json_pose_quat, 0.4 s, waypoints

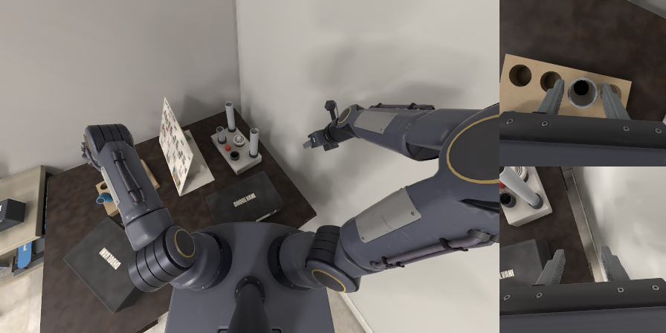R 452 -246 337, 40 13 -91, 30 -95 0, 53. L 490 685 100, 28 31 -91, 75 -66 0, 53. Base. Head 0 59. Camera 41 2 847, 52 0 -86, 0 -100 0
{"right": {"position": [0.452, -0.246, 0.337], "rotation": [0.033, -0.965, -0.150, -0.215], "gripper": 0.053}, "left": {"position": [0.490, 0.685, 0.100], "rotation": [0.088, -0.891, -0.401, -0.194], "gripper": 0.053}, "base": [0.000, 0.000, 0.000], "head": [0.001, 1.027]}

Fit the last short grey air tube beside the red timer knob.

{"right": {"position": [0.451, -0.246, 0.337]}, "left": {"position": [0.493, 0.688, 0.090], "rotation": [0.086, -0.892, -0.398, -0.198]}}
